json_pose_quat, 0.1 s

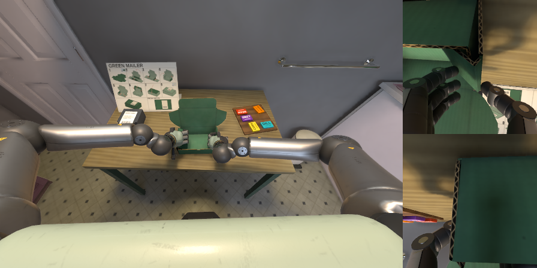R 556 -101 842, 77 -4 -64, 0 100 -7, 8, tips 0 -13 142, 23 18 144, 0 13 145, -23 8 144. L 557 101 874, 70 -16 -69, 16 99 -6, 30, tips 0 26 145, 23 -26 146, 0 -22 147, -23 -21 146. Base. Camera 128 -2 1458, 59 -2 -80, -3 -100 0
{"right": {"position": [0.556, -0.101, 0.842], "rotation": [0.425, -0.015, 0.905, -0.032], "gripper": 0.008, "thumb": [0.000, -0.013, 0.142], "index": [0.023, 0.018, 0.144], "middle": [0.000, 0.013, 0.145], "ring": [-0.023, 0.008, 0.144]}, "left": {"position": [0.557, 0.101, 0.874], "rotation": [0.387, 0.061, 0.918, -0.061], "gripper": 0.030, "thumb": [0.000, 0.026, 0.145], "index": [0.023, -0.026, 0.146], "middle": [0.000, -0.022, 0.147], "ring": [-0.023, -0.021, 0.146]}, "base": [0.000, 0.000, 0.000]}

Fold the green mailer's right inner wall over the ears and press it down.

{"right": {"position": [0.555, -0.100, 0.839], "rotation": [0.422, -0.017, 0.906, -0.033], "gripper": 0.001, "thumb": [0.000, 0.007, 0.132], "index": [0.023, 0.013, 0.143], "middle": [0.000, 0.000, 0.141], "ring": [-0.023, 0.000, 0.141]}, "left": {"position": [0.554, 0.094, 0.903], "rotation": [0.315, 0.093, 0.938, -0.112], "gripper": 0.058, "thumb": [0.000, 0.042, 0.145], "index": [0.023, -0.038, 0.146], "middle": [0.000, -0.036, 0.147], "ring": [-0.023, -0.035, 0.146]}}
